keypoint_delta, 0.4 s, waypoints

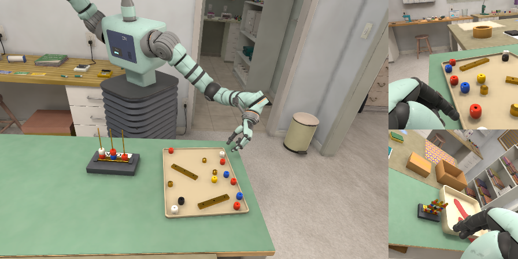R -503 62 917, 0 100 0, -56 0 -83, 81, tips 13 -10 103, 18 89 104, 3 90 105. L 180 487 683, -62 76 -17, -26 0 97, 19, tips 13 -18 105, 13 -61 106, 5 -37 62. Base. Camera 536, 5 53 85, 100 -9 0

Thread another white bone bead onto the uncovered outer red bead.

R500500500500500500500500500 L477519493501501496499501505t500500500m500500499 B500500499
